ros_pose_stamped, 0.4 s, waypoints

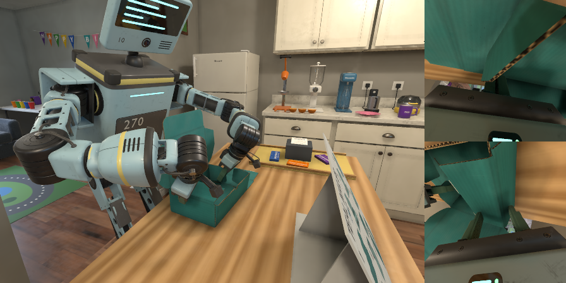R 476 -164 937, -45 44 -78, 7 -85 -52, 56. L 453 64 876, -48 -5 -88, 8 -100 2, 3. Base. Camera 860 -606 1274, -53 79 -30, 83 55 -1
right_pose: {position: {x: 0.4764, y: -0.1638, z: 0.9369}, orientation: {x: -0.939, y: -0.094, z: 0.214, w: 0.254}}
right_gripper: {position: 0.0565}
left_pose: {position: {x: 0.4526, y: 0.0645, z: 0.8764}, orientation: {x: 0.968, y: 0.038, z: -0.246, w: 0.018}}
left_gripper: {position: 0.0029}
base: {forward: 0.0000, left: 0.0000, turn_left: 0.000}

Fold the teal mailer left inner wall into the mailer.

right_pose: {position: {x: 0.4707, y: -0.1539, z: 0.9195}, orientation: {x: -0.966, y: -0.052, z: 0.251, w: 0.047}}
right_gripper: {position: 0.0562}
left_pose: {position: {x: 0.4480, y: 0.0645, z: 0.8651}, orientation: {x: 0.962, y: 0.033, z: -0.270, w: 0.016}}
left_gripper: {position: 0.0046}
base: {forward: -0.0001, left: 0.0000, turn_left: 0.000}
